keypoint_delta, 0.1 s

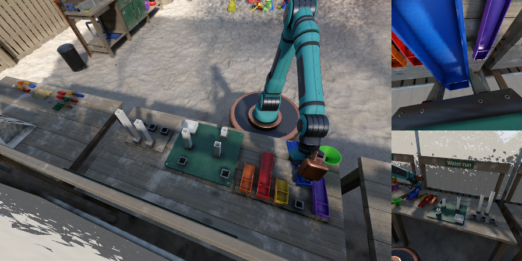R 353 736 260, -8 79 -61, 99 0 -14, 50. Camera 893, -9 81 59, 99 11 0

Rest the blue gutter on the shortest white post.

R459473560545500486522500515
